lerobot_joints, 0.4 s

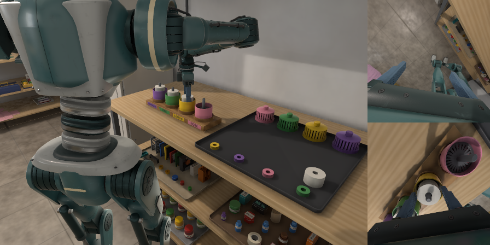R joints 85 45 -104 98 -96 73 -52, 464 -213 101, 0 0 -100, -96 -28 0, 62. L joints -20 116 22 137 -73 73 -126, 302 284 257, 0 0 -100, 0 -100 0, 110. Torso joints 469. Base. Camera -576 -379 502, 88 16 -45, 16 -99 -2
{"right_j1.pos": 84.8, "right_j2.pos": 44.9, "right_j3.pos": -103.9, "right_j4.pos": 98.0, "right_j5.pos": -96.3, "right_j6.pos": 73.4, "right_j7.pos": -52.0, "right_grip.pos": 57, "left_j1.pos": -20.5, "left_j2.pos": 115.6, "left_j3.pos": 22.1, "left_j4.pos": 136.9, "left_j5.pos": -73.5, "left_j6.pos": 72.6, "left_j7.pos": -126.3, "left_grip.pos": 100, "t1.pos": 469.1, "forward.pos": 0.0, "left.pos": 0.0, "turn_left.pos": 0.0}

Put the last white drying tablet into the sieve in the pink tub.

{"right_j1.pos": 87.1, "right_j2.pos": 46.5, "right_j3.pos": -102.8, "right_j4.pos": 100.2, "right_j5.pos": -94.8, "right_j6.pos": 76.0, "right_j7.pos": -51.9, "right_grip.pos": 65, "left_j1.pos": -20.4, "left_j2.pos": 115.5, "left_j3.pos": 22.0, "left_j4.pos": 137.0, "left_j5.pos": -73.5, "left_j6.pos": 72.6, "left_j7.pos": -126.2, "left_grip.pos": 100, "t1.pos": 469.2, "forward.pos": -0.1, "left.pos": 0.0, "turn_left.pos": 0.0}
